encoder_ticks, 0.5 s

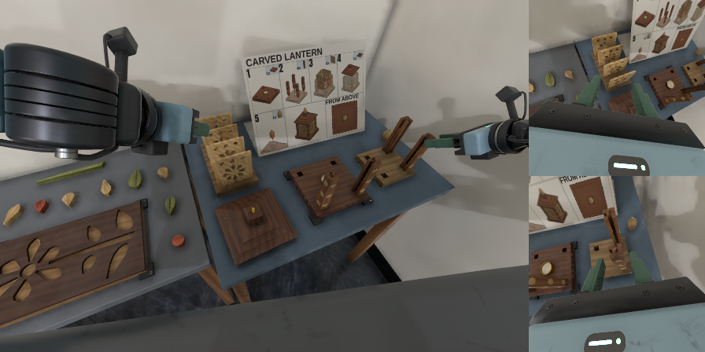R joints 27 84 -12 101 -93 38 -5, 532 -509 157, 69 19 -70, 26 -96 0, 44. L joints -28 146 60 130 -118 56 90, 488 91 296, 68 -21 -70, -31 -95 -1, 55. Torso joints 444. Base. Head -7 52. Camera 166 -9 550, 61 -7 -79, -12 -99 0
2350,3003,1909,3193,985,2479,1987,44,1728,3709,2732,3531,705,2690,3075,55,444,0,0,2048,1969,2640

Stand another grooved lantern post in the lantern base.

2474,2873,1856,3133,895,2568,1965,43,1728,3709,2732,3531,705,2690,3075,55,444,0,0,2048,1969,2640
